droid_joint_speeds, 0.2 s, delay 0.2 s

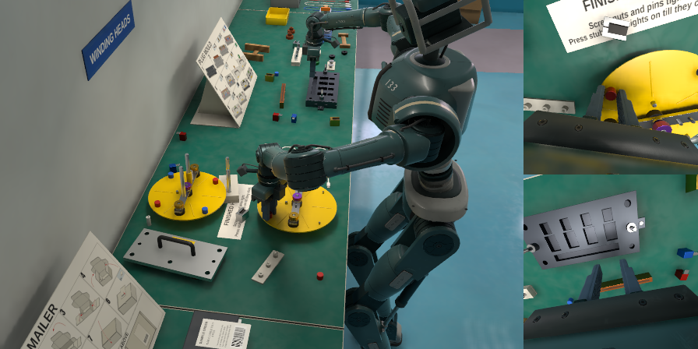R joints 99 86 -115 68 -83 75 -20, 364 -648 120, 1 0 -100, -3 100 0, 31. L joints 93 36 -120 105 -95 62 -139, 422 155 59, 0 0 -100, -47 -88 0, 22. Torso joints 429. Base. Camera 256 1382 1135, 12 -79 -60, -99 -15 0

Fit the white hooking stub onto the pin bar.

[0.00, 0.00, 0.00, 0.01, 0.00, 0.00, 0.00, 0.71, 0.10, 0.07, 0.03, 0.09, 0.06, 0.08, -0.01, 0.71, 0.000, 0.000, 0.000, 0.00]
